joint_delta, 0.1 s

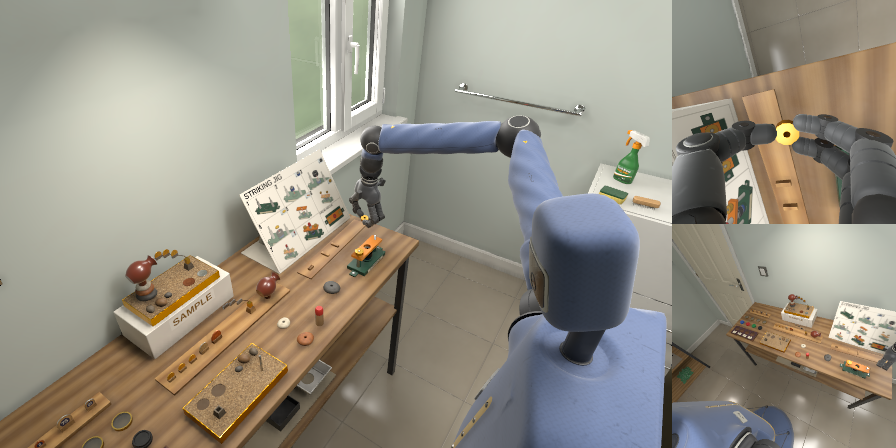R joints 125 62 -133 88 -74 9 -50, 778 -668 62, 12 -8 -99, -95 29 -13, 18, tips 0 -20 157, 15 20 159, -15 21 160. Torso joints 566. Base. Camera 120 515 995, 45 -68 -58, -83 -55 0

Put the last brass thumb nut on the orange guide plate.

R546522486566493471373485t500509496i500493497m500490496 T499 B500500500
